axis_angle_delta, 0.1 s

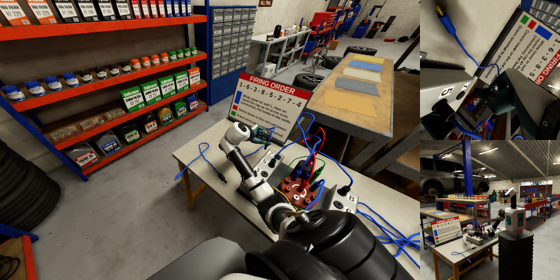R 380 -553 151, -57 -74 -36, 82 -48 -32, 7, tips 14 32 123, 16 62 125, 7 45 63, -10 42 56, -22 41 51. Base. Head -30 42. Camera 76 -46 652, 62 -37 -69, -50 -87 1

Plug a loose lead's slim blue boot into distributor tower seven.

position: -1.8 -1.1 0.6; rotation: -0.78 -0.17 -0.60 10.1; gripper: 0.0; thumb: 0.7 4.0 -2.2; index: 0.9 -4.2 -2.5; middle: 0.0 0.0 0.0; ring: 0.0 0.0 0.0; little: 0.0 0.0 0.0
base: 0.0 0.0 0.0
